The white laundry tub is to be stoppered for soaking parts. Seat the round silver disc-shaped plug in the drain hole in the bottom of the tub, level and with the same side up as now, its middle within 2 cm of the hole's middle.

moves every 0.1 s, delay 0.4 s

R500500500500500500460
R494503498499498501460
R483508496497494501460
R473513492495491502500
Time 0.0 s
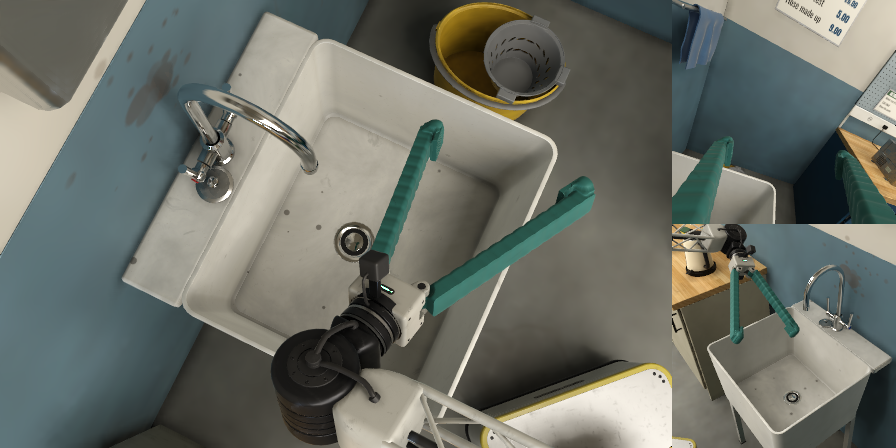C580 R554719310559542569581465453190e604640184

R464518491493488503460
R458520489491485504460
R454522488490484505460
R452523488490483506460
R450524488490482506460
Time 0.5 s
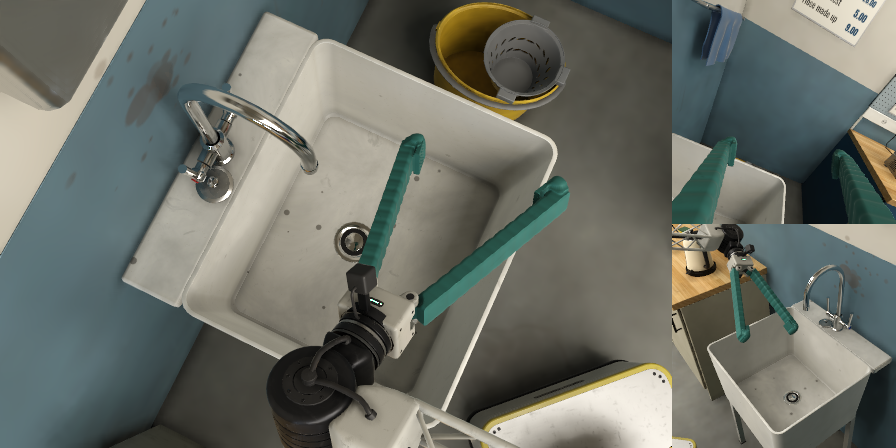C580 R545723308551546572585464463174e604639182

R450522489490482506460
R450522490490482506460
R449522491490482506460
R449521493490482506460
R448521495490482506460
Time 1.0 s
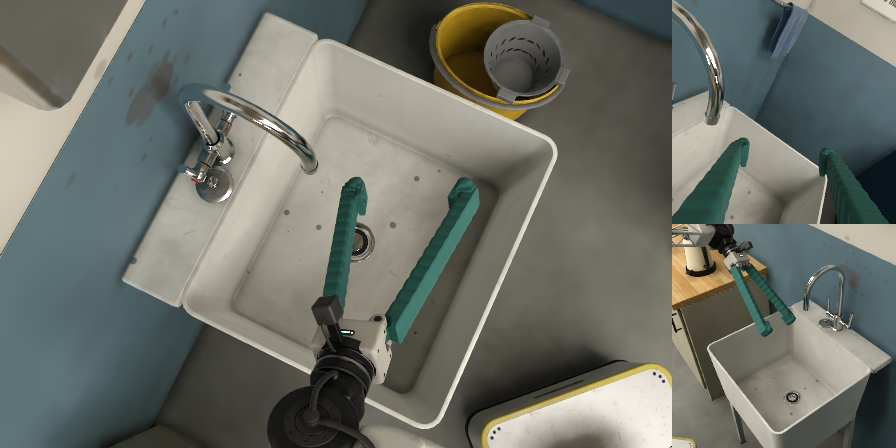C580 R520735301526561575594466495129e607637178

R448520495491482507467
R448520496491482507500
R448519499491482507500
R448520504491482507500
R449519507492481508500
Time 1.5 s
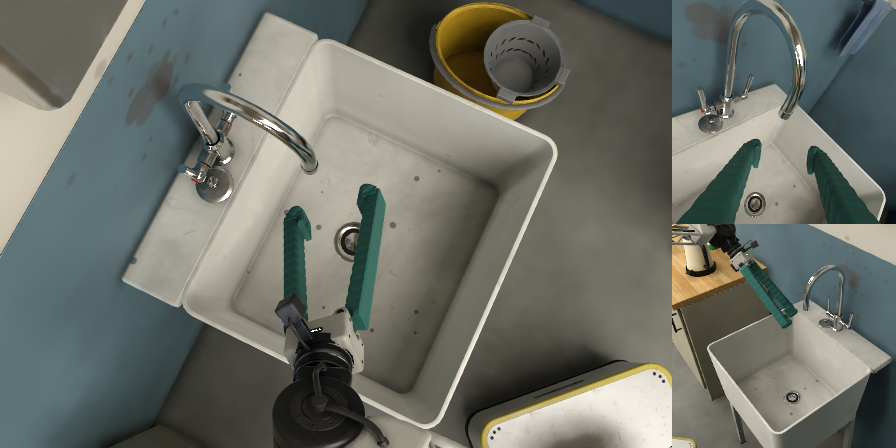C580 R492747297500574568593475528084e608637178

R454517513493482508500
R460515516494484507500
R466516518495487506500
R472514518497489506500
R480515516498493505500
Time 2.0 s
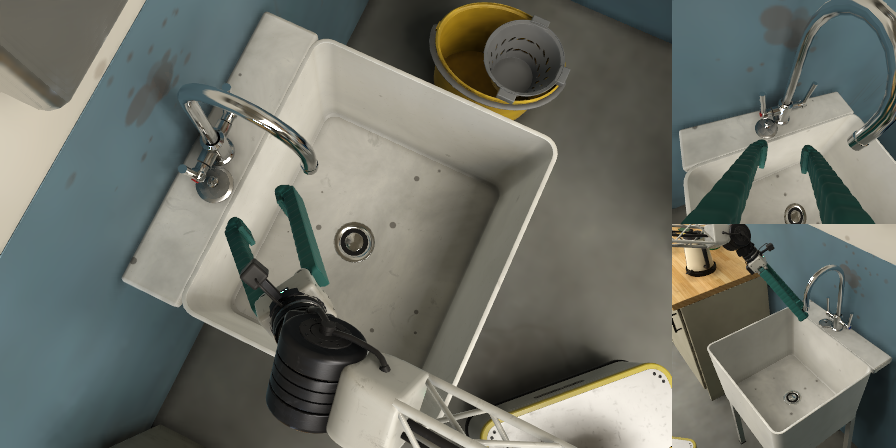C580 R464757298474581552581489558064e604640186

R487515512499496504500
R493512507
R497505503
hold
hold
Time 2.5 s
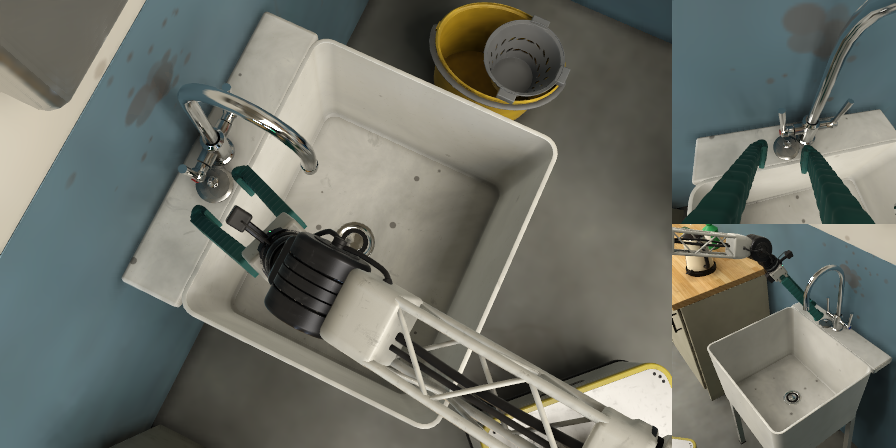C580 R449766306460583540569499572064e597645198

R500501501500500500481
R498505503
R495510505
R493513506
R493513507
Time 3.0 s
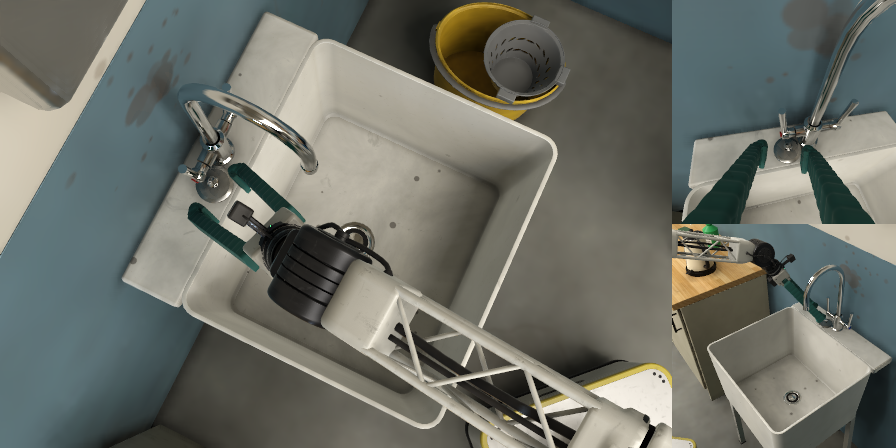C580 R448768308458582539569500573064e596646199

R493513507
R493512506
R494512505
R495511505
R496509504
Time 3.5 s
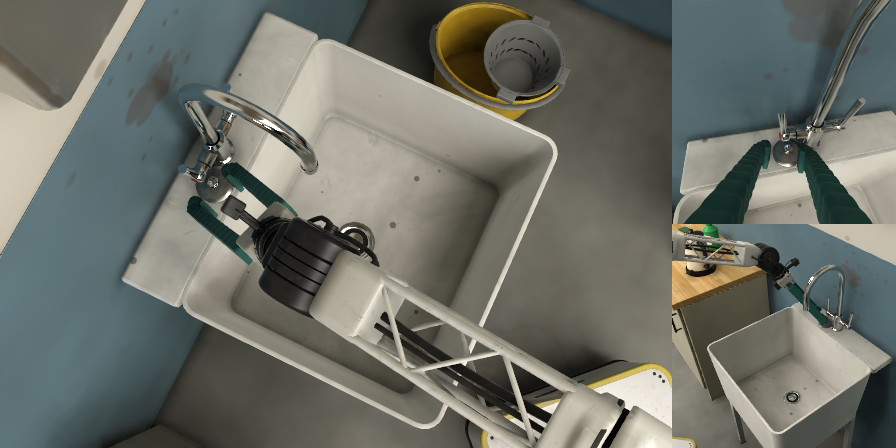C580 R445774311458582539569500573047e592649202

R497506503
R499503502
hold
hold
R500502500500500500460
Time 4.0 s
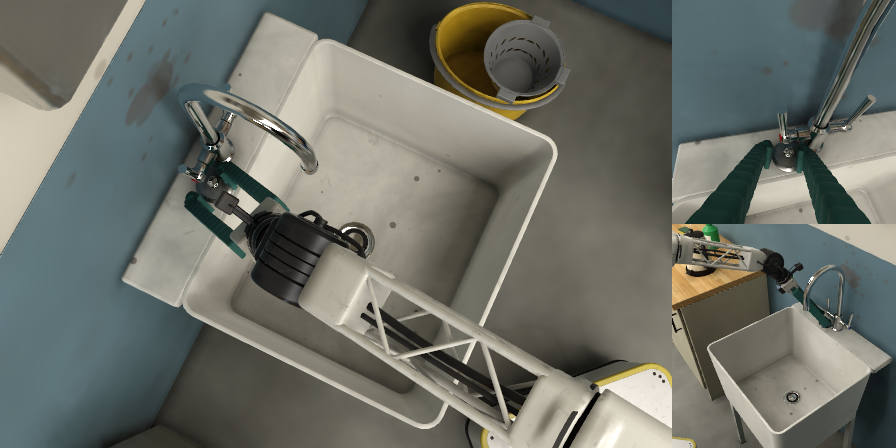C580 R441780313458582539569500573045e588652205

R500502500500500500460
R500502500500500500460
hold
R500502500500500500461
hold
hold
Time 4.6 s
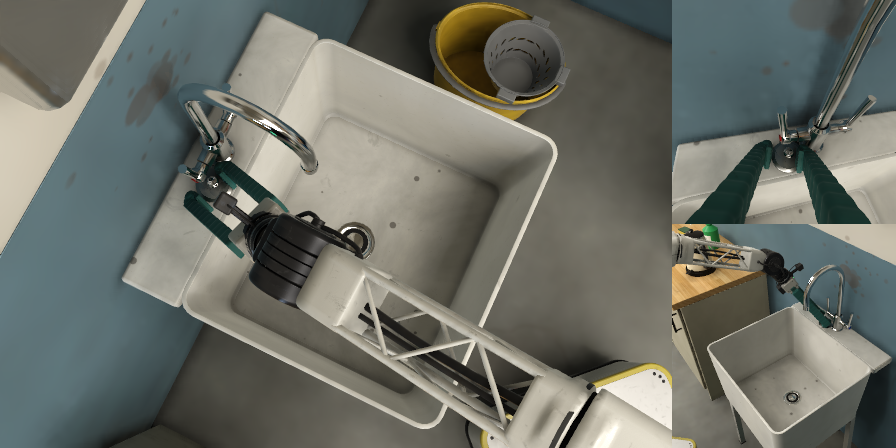C580 R441780313459582540569500572045e587652205

hold
hold
hold
hold
R502498496
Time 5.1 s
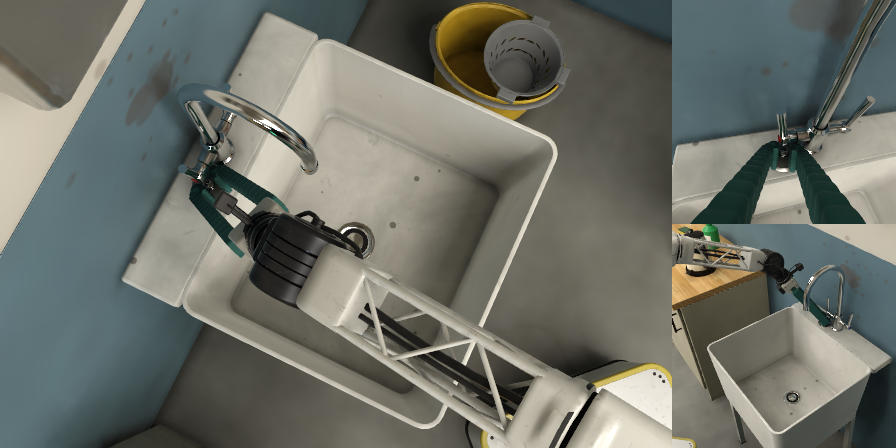C580 R441780314459582540569499572018e587652206

R506494493
R511489490
R514486487
R515486486499500500500
R513486488
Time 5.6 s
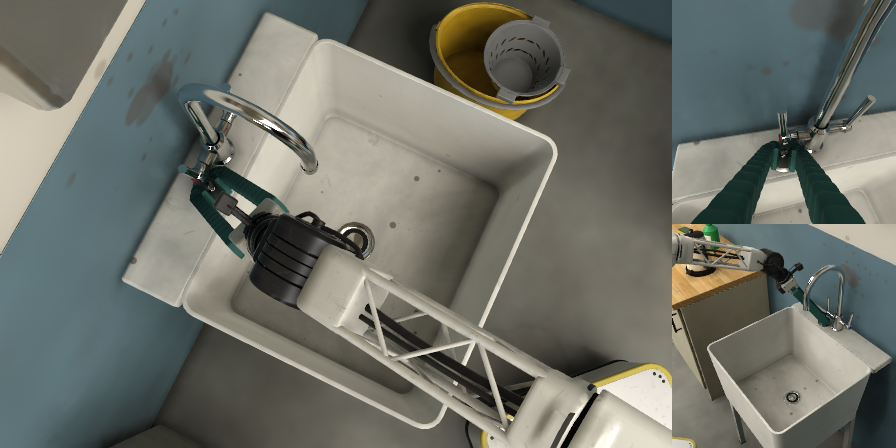C580 R442779313459582540569499573017e588652205

R508491493
hold
hold
R500499500
hold
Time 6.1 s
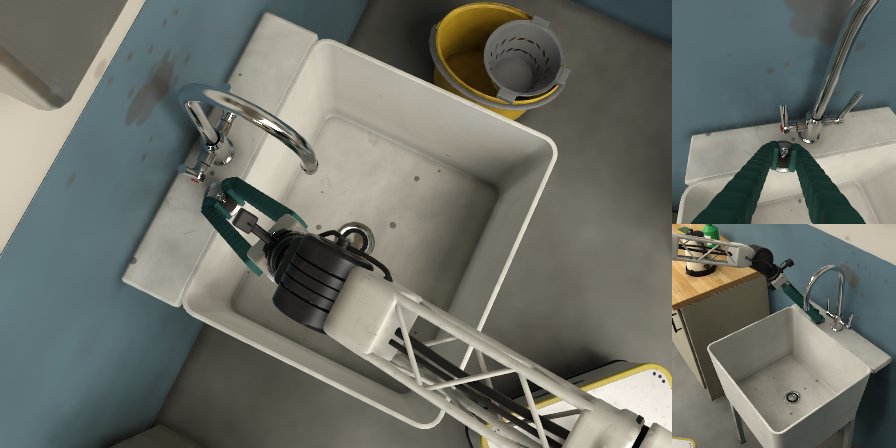C580 R449772306458581540569500573017e596646199

hold
R512501497500502500500
R525504494500505500500
R536508492501508501500
R542516491500510500500
R543525492499511499500
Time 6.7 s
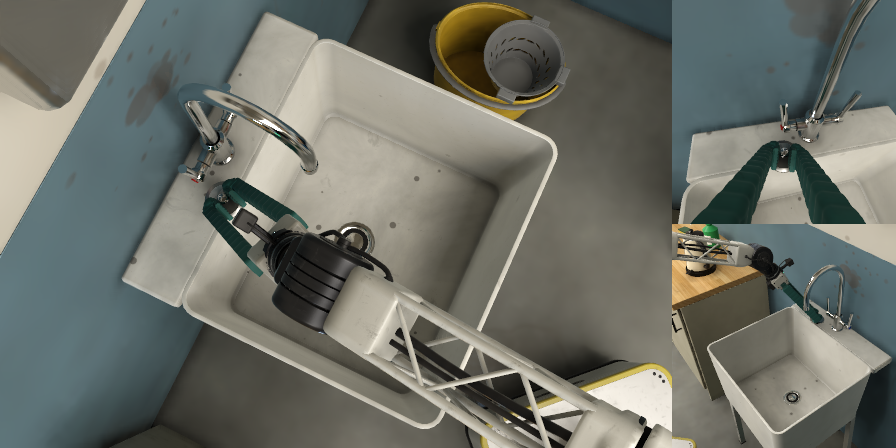C580 R449772306459582540569500573017e596646199

R540535494499511498500
R535543497499511497500
R533546498499511498500
R530548498499510498500
R529548498500509499500
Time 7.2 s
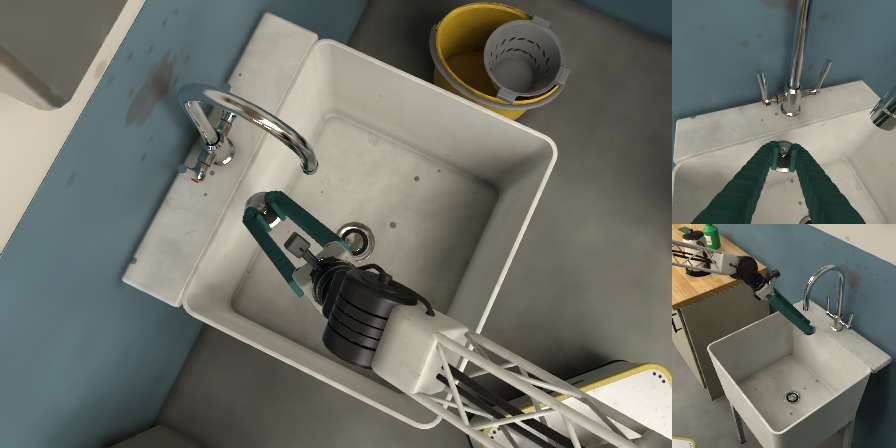C580 R467779302462581546578501562017e606640192

R527548499500509499500
R526548499499509499500
R525548499499509499500
R523545499500508499500
R521542499500507499500
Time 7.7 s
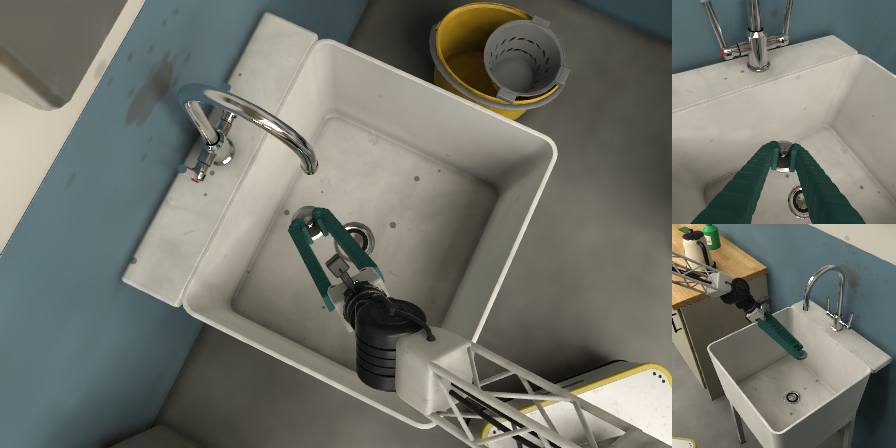C580 R485804301472581551588501547017e603642193

R519540499500506499500
R517537499499505500500
R514534499500505500500
R512531499500504499500
R509528500500503499500
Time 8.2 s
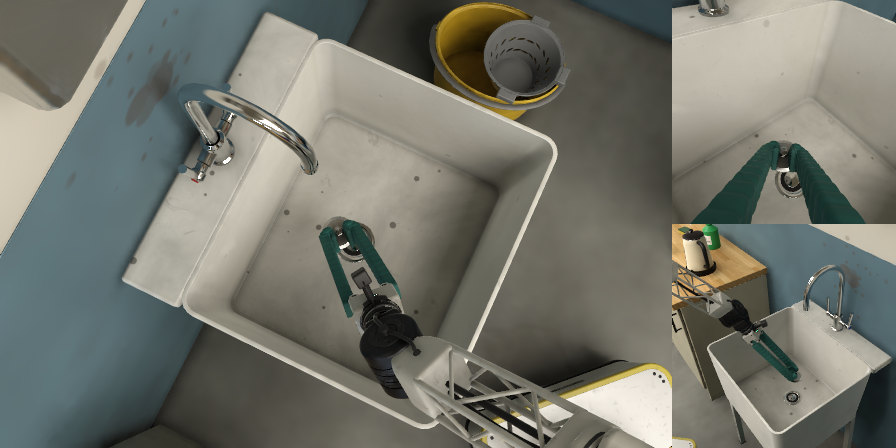C580 R498829301480582554594500534017e593648199

R506524500
R504522500500501500500
R502518500
R500515499
R500510499
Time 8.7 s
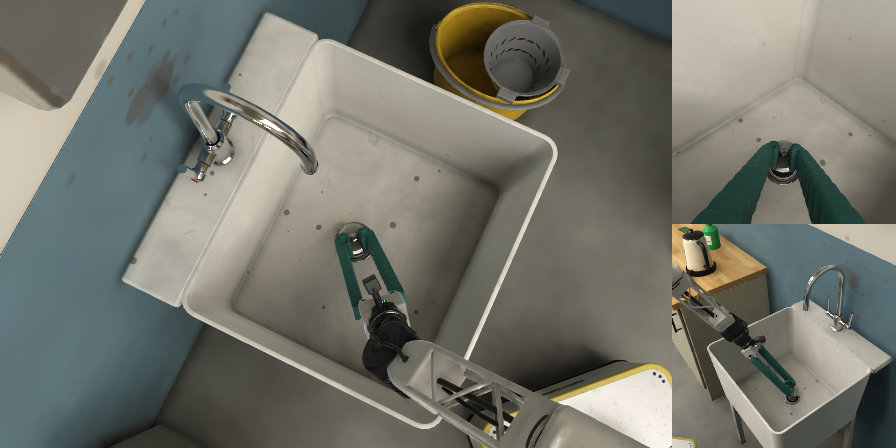C580 R505847301485582556596500526017e582654205

R500507500
R500504500
hold
hold
R500501500500500500538
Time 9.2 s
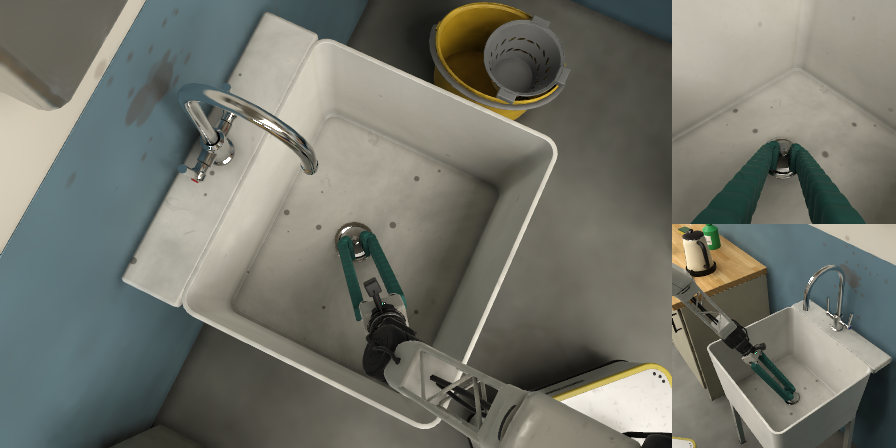C580 R506857300486582556597500525017e576659208

R500500500
hold
hold
R500499500
R500497500
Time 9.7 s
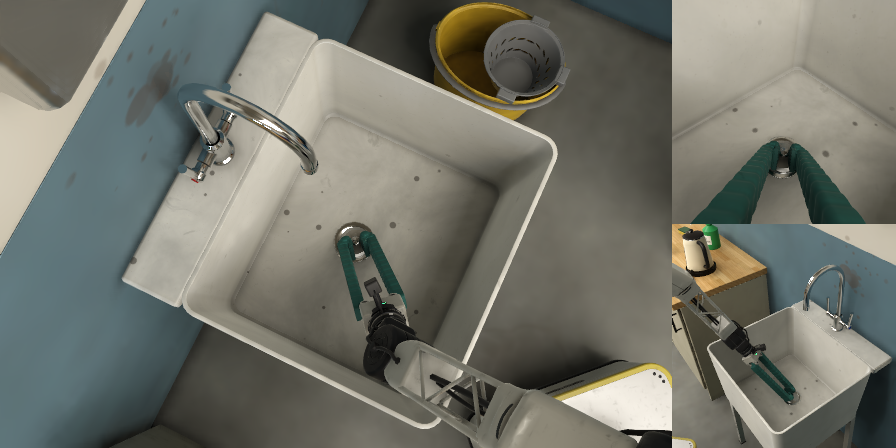C580 R506857301485582556597500526017e576659209

R501490499
R501481497
R501471496502500501500
R501464496504500501500
R502457495505500501500
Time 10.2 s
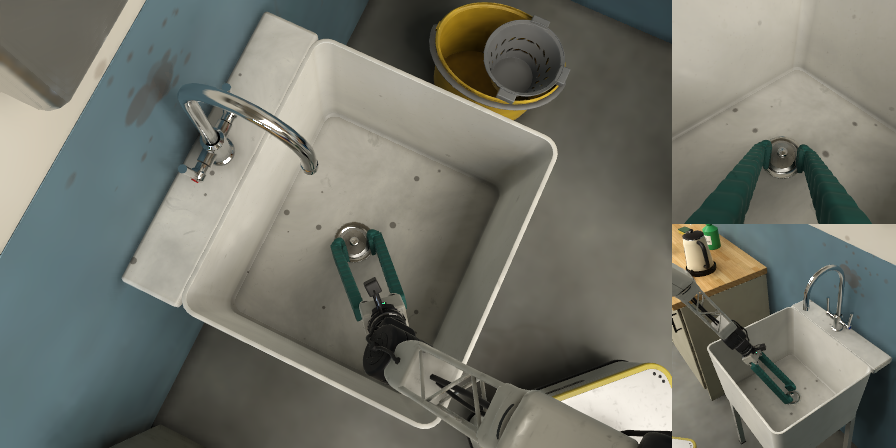C580 R506857301485582556597500525053e576659208

R502451495507501502500
R502449494508501502500
R501451495508500502500
R502455496508500501500
R502461496507501501500
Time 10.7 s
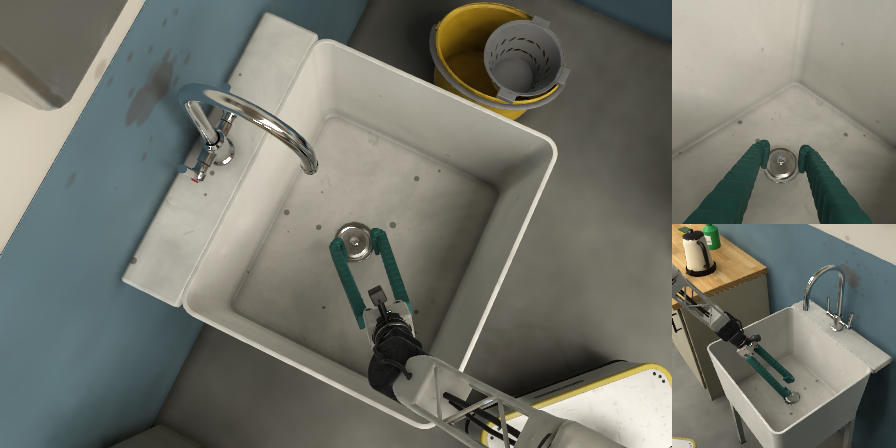C580 R506840298484579560597500526056e586651200

R501469497506501501500
R501477498505500501500
R500487499
hold
R500500500
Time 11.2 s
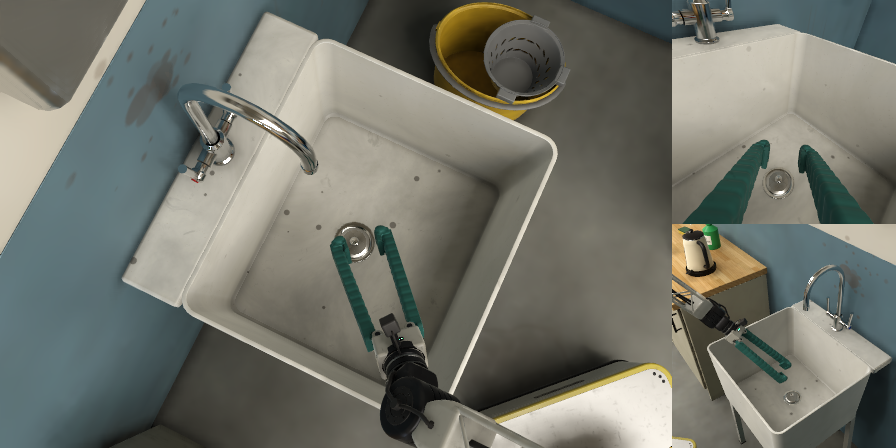C580 R507815296481569570597500525056e599642187

hold
hold
hold
hold
hold
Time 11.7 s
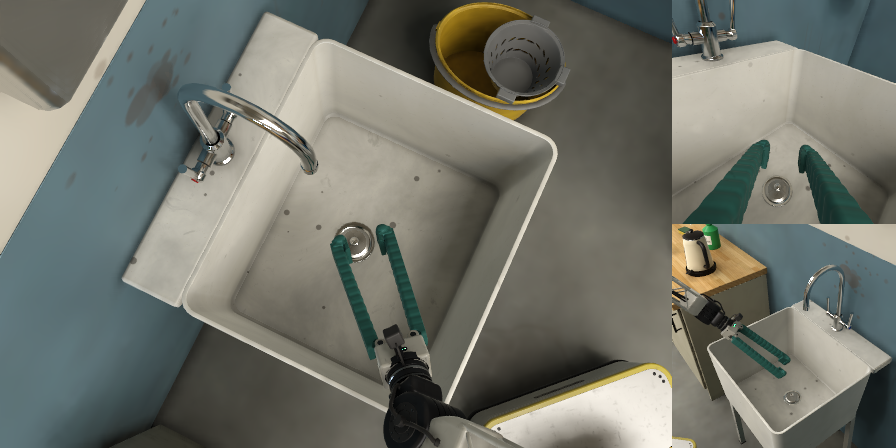C580 R507809295481566573597500525056e602640184

hold
hold
hold
hold
hold
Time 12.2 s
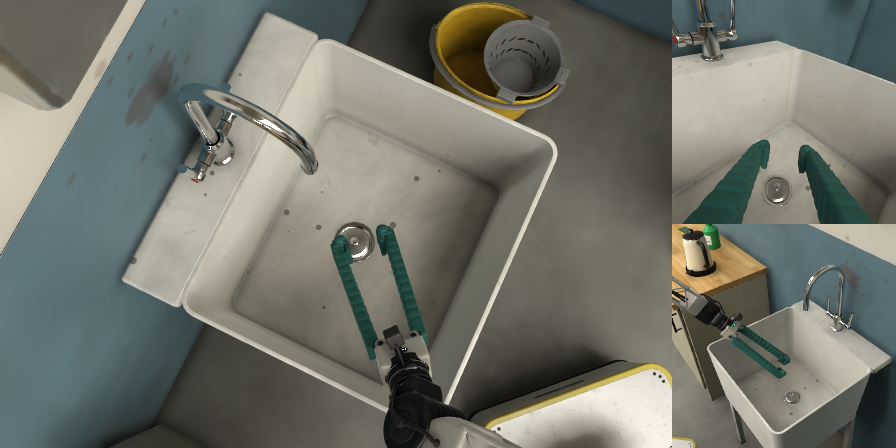C580 R507809295481566573597500525056e602640184

hold
hold
hold
hold
hold
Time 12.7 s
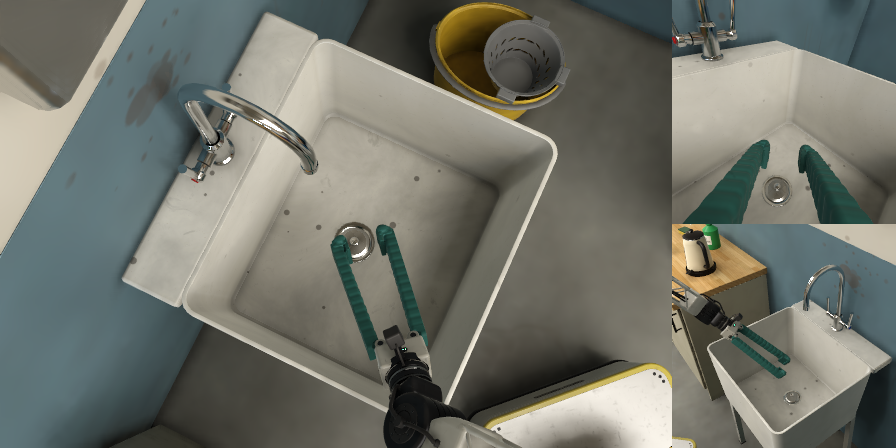C580 R507809295481566573597500525056e602640184

done
